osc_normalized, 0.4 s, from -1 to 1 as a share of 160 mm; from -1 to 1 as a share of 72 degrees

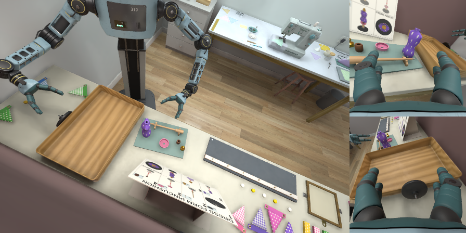R 503 -399 201, 50 72 -48, 76 -63 -16, 112, tips 19 -66 131, 19 67 131, -19 66 131, -19 -66 131. L 506 234 104, 66 -74 -14, -67 -66 33, 112, tips 19 66 131, 19 -66 131, -19 -66 131, -19 66 131. Base. Camera 1041 45 937, -49 21 -85, 14 98 16

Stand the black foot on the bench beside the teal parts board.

[-0.009, -0.089, -0.423, 0.071, 0.013, 0.003, -1.00, 0.000, 0.000, 0.000, 0.000, 0.000, 0.000, 0.000, 0.000, 0.000, 0.000, 0.000, 0.000, 0.000, -0.002, 0.001, 0.000, 0.000, 0.000, -1.00, 0.000, 0.000, 0.000, 0.000, 0.000, 0.000, 0.000, 0.000, 0.000, 0.000, 0.000, 0.000, 0.000, 0.000, 0.000]
